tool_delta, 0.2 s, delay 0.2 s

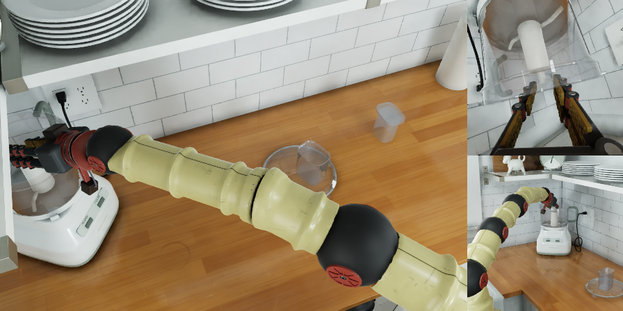R -440 682 579, -82 43 38, -50 -21 -84, 34. Camera 992, -1 78 63, 100 2 0

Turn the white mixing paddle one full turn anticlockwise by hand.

R502501511500499500500
